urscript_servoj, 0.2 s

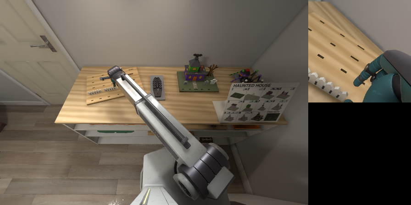R joints -39 87 180 -8 -51 28, 656 485 101, -5 13 -99, 96 28 -1, 7, tips 21 27 122, 21 69 123, 5 29 74, -8 26 70, -18 29 63. Torso joints 613. Base. Head 0 57. Camera 24 173 799, 54 0 -84, 0 -100 0
servoj([-0.6724, 1.5182, 0.180, -0.1481, -0.8856, 0.4896])
rq_move(235)
set_thumb([0.021, 0.027, 0.122])
set_index([0.021, 0.069, 0.123])
set_middle([0.005, 0.029, 0.074])
set_ring([-0.008, 0.026, 0.070])
set_little([-0.018, 0.029, 0.063])
set_torso([0.613])
set_base([0.000, 0.000, 0.0000])
set_head([-0.0005, 0.9996])

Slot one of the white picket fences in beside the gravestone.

servoj([-0.7138, 1.5077, 0.198, -0.1576, -0.8539, 0.5338])
rq_move(236)
set_ring([-0.008, 0.026, 0.068])
set_little([-0.016, 0.029, 0.065])
